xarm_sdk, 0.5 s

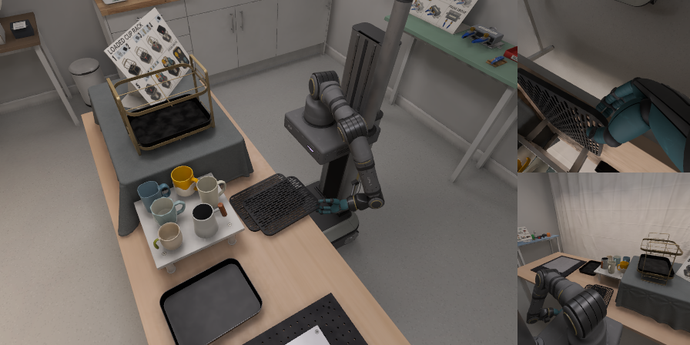R 232 281 15, 84 -49 23, 20 -11 -97, 26, tips 12 20 104, 18 59 106, 4 59 105. Base. Camera 820 878 1095, -31 -59 -74, -88 48 -1
arm.set_servo_cartesian([231.6, 281.3, 15.2, -76.5, 0.4, -120.4])
arm.set_gripper_position(270)
arm.move_thumb(12.5, 20.5, 104.2)
arm.move_index(17.7, 58.8, 105.6)
arm.move_middle(3.7, 58.6, 105.1)
base.move(0.0, 0.0, 0.0)

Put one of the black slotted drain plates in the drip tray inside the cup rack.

arm.set_servo_cartesian([245.0, 273.0, 15.5, -76.5, 0.3, -120.4])
arm.move_thumb(12.6, 20.8, 104.4)
arm.move_middle(3.7, 58.1, 105.0)
